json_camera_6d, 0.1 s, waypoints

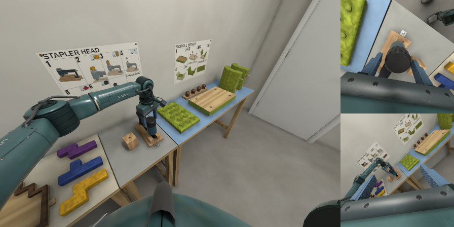R 346 9 106, -41 -33 85, 87 14 47, 110. L -108 38 617, 1 77 63, -57 52 -63, 72. Base. Head -3 40. Camera 590, 0 -77 -64
{"right": {"position": [0.346, 0.009, 0.106], "rotation": [0.277, -0.934, -0.225, 0.869, 0.143, 0.474], "gripper": 0.110}, "left": {"position": [-0.108, 0.038, 0.617], "rotation": [0.822, 0.355, -0.445, -0.569, 0.525, -0.633], "gripper": 0.072}, "base": [0.000, 0.000, 0.000], "head": [-0.052, 0.698]}

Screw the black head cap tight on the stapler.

{"right": {"position": [0.346, 0.010, 0.107], "rotation": [0.277, -0.934, -0.225, 0.869, 0.143, 0.474], "gripper": 0.110}, "left": {"position": [-0.109, 0.040, 0.616], "rotation": [0.955, -0.191, 0.226, 0.296, 0.603, -0.741], "gripper": 0.073}, "base": [0.000, 0.000, 0.000], "head": [-0.056, 0.697]}
